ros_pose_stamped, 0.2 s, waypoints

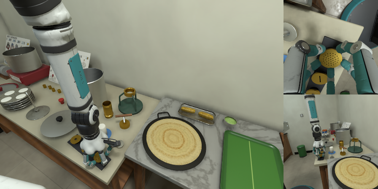R 398 -24 802, 0 0 -100, -56 83 0, 47, tips 0 -32 146, 31 -10 146, 19 26 146, -18 25 146, -30 -10 146. Base. Camera 104 -274 1383, 79 16 -59, 20 -98 0
pose: {position: {x: 0.3980, y: -0.0237, z: 0.8021}, orientation: {x: 0.295, y: -0.956, z: 0.002, w: 0.002}}
gripper: {position: 0.0471}
thumb: {thumb_x: 0.0000, thumb_y: -0.0319, thumb_z: 0.1463}
index: {index_x: 0.0306, index_y: -0.0100, index_z: 0.1460}
middle: {middle_x: 0.0187, middle_y: 0.0256, middle_z: 0.1459}
ring: {ring_x: -0.0183, ring_y: 0.0252, ring_z: 0.1463}
little: {little_x: -0.0302, little_y: -0.0097, little_z: 0.1459}
base: {forward: 0.0000, left: 0.0000, turn_left: 0.000}

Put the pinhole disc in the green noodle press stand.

pose: {position: {x: 0.4108, y: -0.0252, z: 0.8433}, orientation: {x: 0.315, y: -0.949, z: -0.002, w: 0.001}}
gripper: {position: 0.0326}
thumb: {thumb_x: 0.0000, thumb_y: -0.0282, thumb_z: 0.1451}
index: {index_x: 0.0266, index_y: -0.0091, index_z: 0.1449}
middle: {middle_x: 0.0171, middle_y: 0.0231, middle_z: 0.1447}
ring: {ring_x: -0.0157, ring_y: 0.0210, ring_z: 0.1449}
little: {little_x: -0.0265, little_y: -0.0089, little_z: 0.1448}
